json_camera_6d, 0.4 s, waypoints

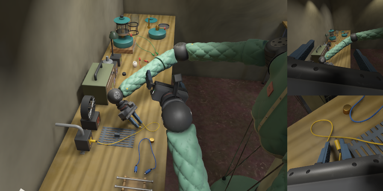R -29 162 1366, 62 76 20, -48 57 -66, 26. L 72 -61 847, -11 -59 80, 93 23 29, 110. Base. Camera 1037, 0 -76 -65
{"right": {"position": [-0.029, 0.162, 1.366], "rotation": [0.620, -0.310, -0.721, -0.485, 0.571, -0.663], "gripper": 0.026}, "left": {"position": [0.072, -0.061, 0.847], "rotation": [0.354, -0.773, -0.526, 0.929, 0.227, 0.292], "gripper": 0.110}, "base": [0.000, 0.000, 0.000]}

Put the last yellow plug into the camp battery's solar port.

{"right": {"position": [-0.031, 0.165, 1.366], "rotation": [0.633, -0.327, -0.702, -0.448, 0.585, -0.676], "gripper": 0.022}, "left": {"position": [0.072, -0.062, 0.848], "rotation": [0.354, -0.774, -0.525, 0.929, 0.227, 0.292], "gripper": 0.110}, "base": [0.000, 0.000, 0.000]}
